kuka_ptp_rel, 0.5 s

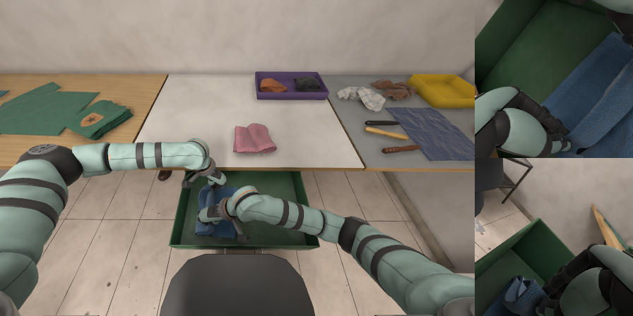R joints 38 21 -61 114 61 -68 9, 290 99 772, 0 18 -98, 4 98 18, 2, tips 12 26 104, 18 40 105, 3 41 107. L joints 71 47 -80 105 95 -67 -2, 417 88 770, 2 31 -95, 4 95 31, 0, tips 14 -32 105, 18 -43 106, 4 -41 105. Torso joints 215. Base. Head 0 45. Camera 156 1 1328, 58 0 -81, 0 -100 0

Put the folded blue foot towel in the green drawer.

R: PTP_REL {A1 -4.86, A2 4.54, A3 1.10, A4 0.44, A5 0.61, A6 6.72, A7 -8.64}
R: GRIP(0.0)
L: PTP_REL {A1 1.50, A2 -7.39, A3 -3.01, A4 -5.04, A5 -2.35, A6 -2.94, A7 5.24}
